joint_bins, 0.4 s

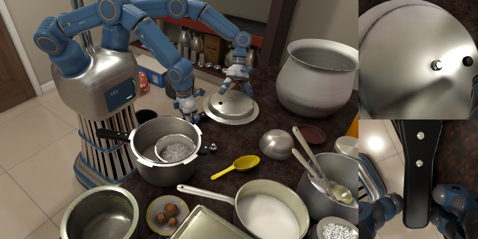R joints -31 70 -31 71 19 41 30, 596 -2 24, 12 9 -99, 89 -45 7, 28, tips 0 -27 115, 14 24 116, -16 23 117. L joints 9 67 -17 47 37 59 29, 681 226 65, 27 -52 -81, -49 -80 35, 115, tips 0 72 116, 15 -75 115, -16 -83 110. Torso joints 169. Camera 1057 -645 675, -48 60 -64, 79 62 0

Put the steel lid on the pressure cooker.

121 111 123 130 123 144 130 30 128 128 128 128 129 129 128 129 129 120 111 126 133 124 137 139 248 128 128 128 128 130 129 129 137 130 128
